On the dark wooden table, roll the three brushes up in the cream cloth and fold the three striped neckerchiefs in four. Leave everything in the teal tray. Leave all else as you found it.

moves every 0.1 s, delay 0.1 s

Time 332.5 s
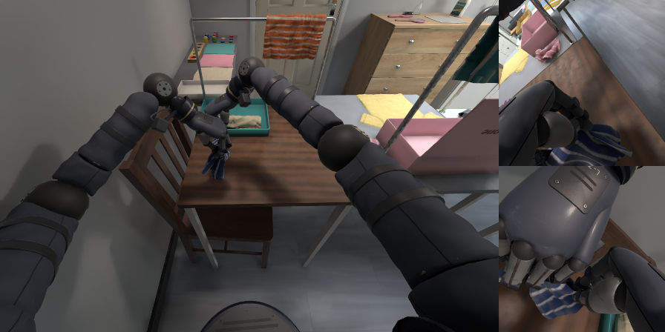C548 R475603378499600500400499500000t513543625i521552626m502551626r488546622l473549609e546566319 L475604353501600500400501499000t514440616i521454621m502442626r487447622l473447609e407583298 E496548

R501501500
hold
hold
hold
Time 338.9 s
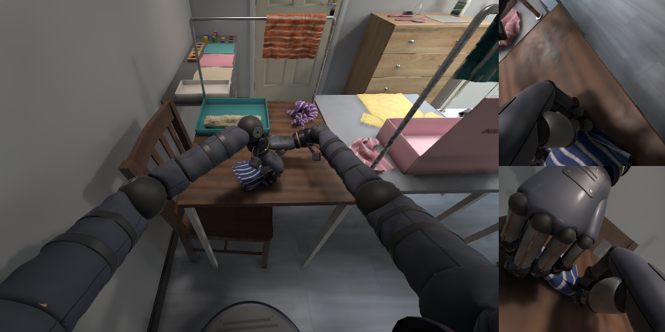C548 R514637379450587499413450500000t513543625i521551626m502551626r488546622l473549609e573595307 L514637353476597500403476499000t514440616i521454621m502441626r487446622l473447609e443589305 E496548

L501499499t501527509i500487504r500495499l500494500
L501499499t501536509i500480504m502496499r501492499l500493500
R500500500500500501500 L500499500t503535509i500483504m502501498r501497500l500497500
L500498500t504524503i499488501m501495499r500494500l500493500
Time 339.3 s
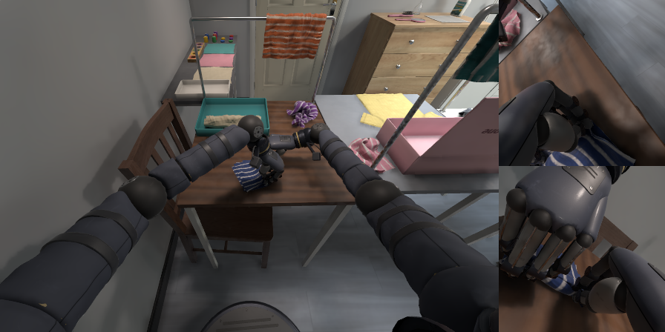C548 R514637379450587500413450500000t513543625i521551626m502551626r488546622l473549609e573595307 L514636353476597500403476499001t513457622i522445624m504438626r487439622l473438609e443589305 E496548

Lt500502500m501497500r500498500l500496500
L501499499t499498499i499493500m500493500r500495500l500493500
L501499499i499493500m500494500r500496500
L502499499t500502499i499491500m500492499r500494500l500494500
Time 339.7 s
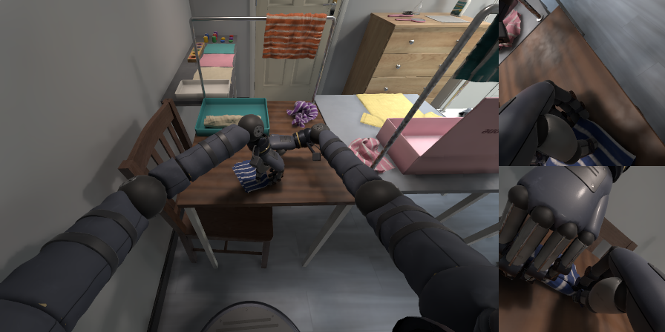C548 R514637379450586500414450500000t513543625i521551626m502551626r488546622l473549609e573595307 L514636353475597500403475499028t515476625i521433625m505433625r488434622l473432609e443588305 E496548

L501498498500500499500
L500494495500499498500t500503500i500493500m500495500r500496500l500496500
L499490492500497496500t500504500i501497500m500498500r500496500l500496500
L499489491500496495500i501501500m500500501
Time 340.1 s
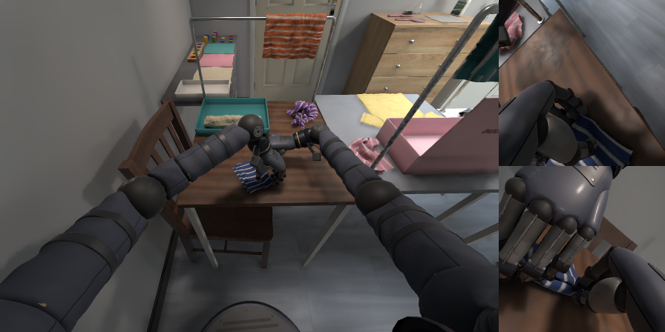C548 R514637379450586500414450500000t513543625i521551626m502551626r488546622l473549609e572595307 L515634352477597499403477499038t515478624i520424625m504425624r488428622l473426609e442589305 E496548

L499489491500496495500t500504500i501501500m500500501r500496500l500497500
L500489490500496496500r500498500
L498489490500495496500t500503500i500499500m500499500r500498500l500498500
L491487492501492494500
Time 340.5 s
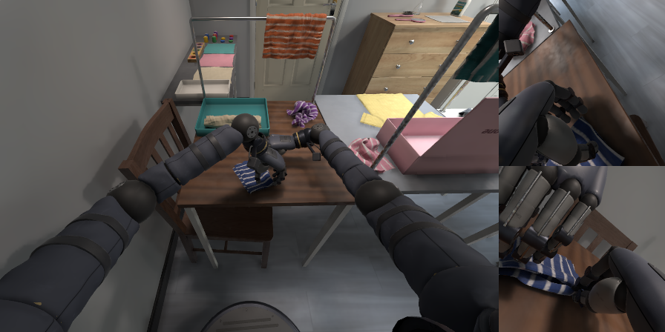C548 R514637379450586500414450500000t513543625i521551626m502551626r488546622l473549609e573595307 L515630348484599499402484493043t515482624i521424625m504424626r488424622l473422610e436591303 E496548

L483486494502488493500i500499500m500499500r500498500l499498500e469506491
L480486494502486493500i500499500
L480486494502485493500t500501500i500498500m500498500
L481485494502485493500r500499500
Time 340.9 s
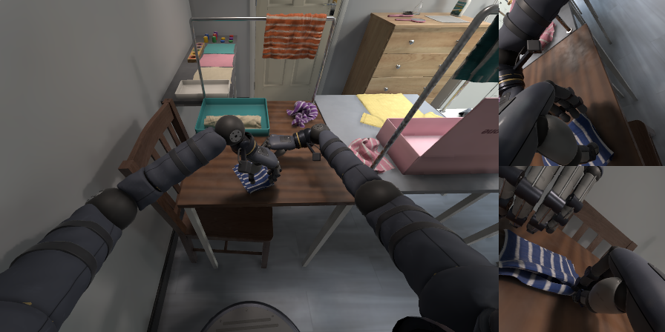C548 R514637379450586500414450500000t513543625i521551626m502551626r488546622l473549609e573595307 L509624345493600500403493477046t515484624i521423625m504423626r488422622l472420610e425594299 E496548

L481485494502486493500t500502500i500498500r500498500l500499500
L480486493502486493500
L481487494502487493500r500499500
L489492496501492496500
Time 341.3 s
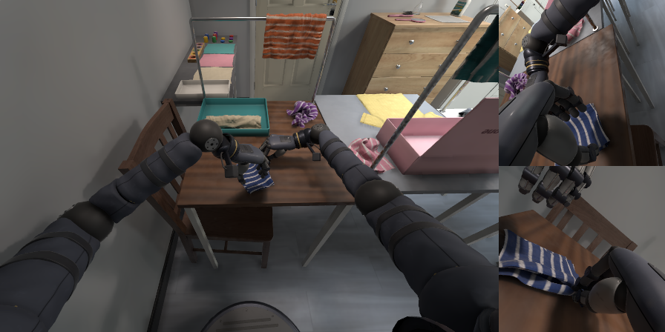C548 R514637379450586500414450500000t513543625i521551626m502551626r488546622l473549609e572595307 L502618342503600502409504459049t515485624i521421625m504421625r488420622l472419610e413597293 E496548

hold
hold
L501500501500500500500
hold
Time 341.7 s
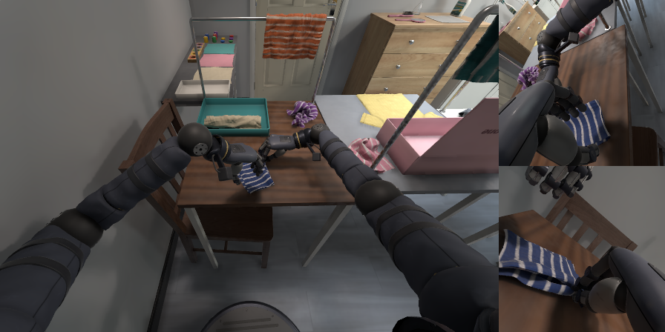C548 R514637379450586500414450500000t513543625i521551626m502551626r488546622l473549609e572595307 L499616341507600504414509450050t515486624i521421625m504421625r488420622l472419610e410598291 E496548

Rt507542476i497476488 L499499500
R500499500500500499500t506532484i498482492m503492495r499503500l499502500 L498497500500499499500
R501498500500500498500t503514494i499493496m502497497r499505500l499504500 L497495502501498498500i500501500
R501498500t502493499i500509500m501508499r500512500l499511500 L496494502501498498500
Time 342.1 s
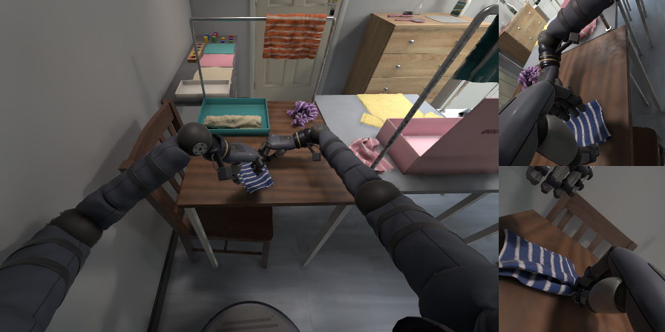C548 R514637379450587500413450500000t513543625i522551626m502551626r488547622l473550609e573595307 L498615341508600504414509449050t515486624i521421625m504421625r488420622l472419610e409598290 E496548

R501498500500500498500t502497499i499502499m501502499r500505500l500505500 L496493502501498499500
R501498500500500498500t502487500i499510499m502510500r500511500l500510500 L496493502502498498500
R501498500500500498500t501493501i500504500m501504501r500504500l500504500 L496493502502497498500t500499500r500501500
R501498500500500498500t500490500i500508500m500509500r500509500l500509500 L496493502501497498500
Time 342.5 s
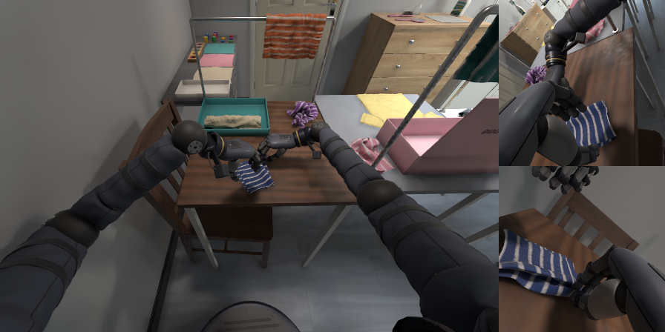C548 R514637379453588500412453500003t515538624i521556625m504556625r487556622l472558609e574595307 L497612342511599507416513447049t515486624i521421625m504421625r488420622l472419610e408598290 E496548

R501498500t500496500i500503500m500503500r500504500l500505500 L497493502501498498500
R501498500500500498500t500494500i500506500m500506500r500507500l500507500 L497493502501498498500
R501498499500500498500t500497500i500503500m500503500r500504500l500503500e506497500 L495491503502497498500t500499500m500501500l500501500
R501496498501499497500t500496500i500504500m500504500r500504500l500504500 L490482511504494496500
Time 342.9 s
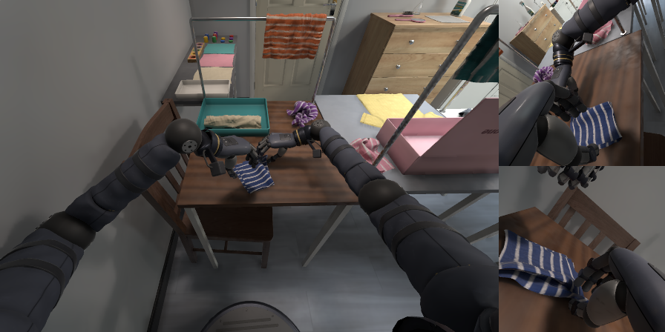C548 R515636379455589500411455500020t515529624i521564625m504564625r487565622l472567609e574594307 L495609343514599509419516444049t515485624i521421625m504421625r488421622l472419610e406598289 E496548

R501495496501498495500t500497500i500503500m500503500r500503500 L484473519506491494500r500501500
R501494495500498494500 L482467522507489493500i500501500
R501494495500498494500t500498500i500502500m500502500r500502500l500502500 L482467522507488492500
R501494495500498494500 L482468523508488492500
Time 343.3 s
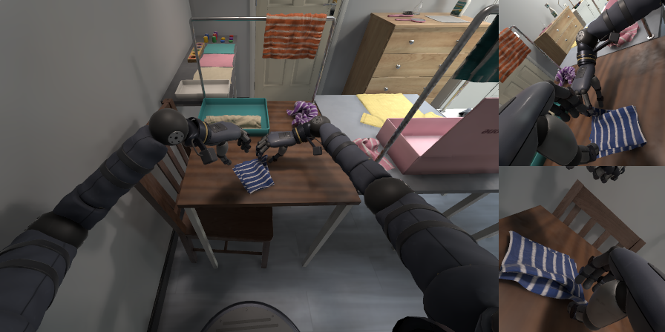C548 R516634377461592499408461498028t515526624i521568625m504568625r487569622l472571609e578593307 L490599351520596519428527436048t515484624i521422625m504422625r488421622l472419610e403596288 E496548

R501494495500498494500t500498500i500502500m500502500r500501500l500502500 L482468523508488493500l500501500
R502495495500497494500i500501500m500501500 L482467523508489493500
R501495495500497495500 L482468523507489493500
R500496495500498496500 L483472525508489494500
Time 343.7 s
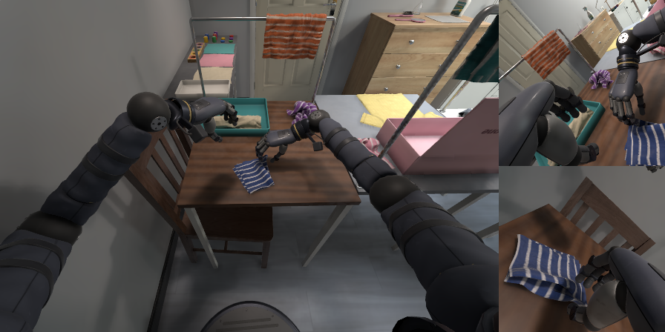C548 R517632375470595498405470495032t515524624i521570625m504570625r487570622l472573609e580591307 L482584361526591533444542429047t515484624i521422625m504422625r488422622l472420609e401594288 E496548

R500498495500498496500r500501500 L485475527508489496500r500501500
R500499495501497496500 L486477528508490497500t500495500i500502500m500502500
R500499496501497496500 L486476528509490497500t500499500i499500500m500501500
R500499496500498496500 L485477528509490496500i500501500
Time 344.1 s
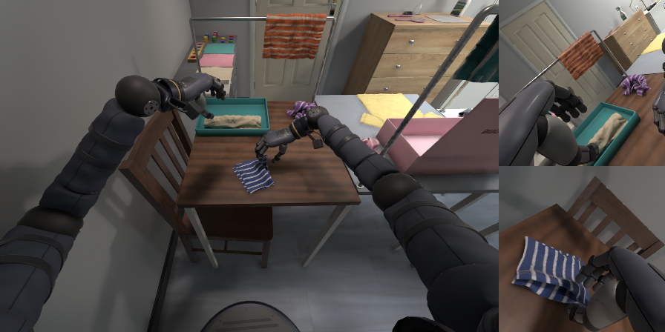C548 R517631373476597498403476491032t515523624i521570625m504570625r487571622l472573609e581590308 L475573373526584547458554427046t515483624i521423625m504422625r488422622l472420609e403592291 E496548

R500498495500498497500t500499500i500501500m500501500l500501500 L486477528508490496500l500501500
R500498495500498497500 L486477528508490496500
R501499495500498496500 L486476528509489497500
R500499495501498496500 L486477528509489497500
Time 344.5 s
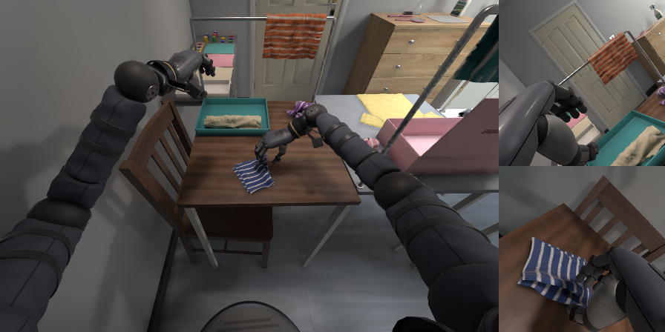C548 R517630371481598498403481488033t515523624i521571625m504571625r487571622l472573609e581589308 L469562386522576561473565429045t515483624i521423625m504423625r488422622l472421609e406590294 E496548

R500499495501497496500 L486477528508490497500
R499500496500497497500 L488479528508491497500
R499500496500498497500 L490481528508491498500
R500501496501498497500 L491481528507492499500
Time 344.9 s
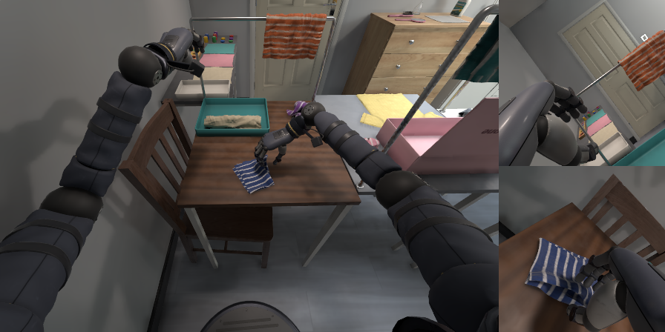C548 R517630369487599498402487484034t515523624i521571625m504571625r487571622l472574609e582588308 L463552399516567572486574434045t515483624i521423625m504423625r488422622l472421609e412588299 E496548

R500501495501498497500 L491481528507492500500
R499501495500498497500 L491481527508492499500
R499501495500498497500 L492483525507493499500
L495490516504496500500e508491506
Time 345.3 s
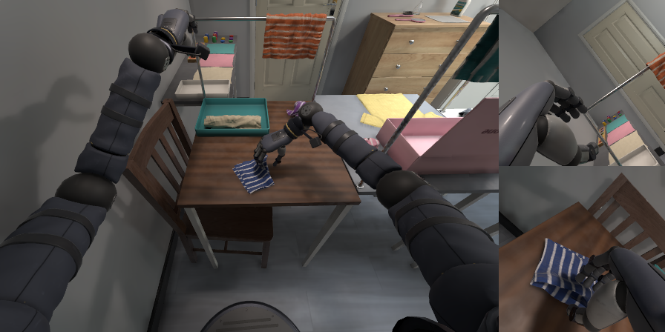C548 R517631367492600498402491481034t515523624i521571625m504571625r487571622l472574609e582588308 L458544411508559580495581441045t515483624i521423625m504423625r488422622l472421609e420583303 E496548

L498496505502498500500e501496502
R500500500500499500500
hold
R500500500500500500500
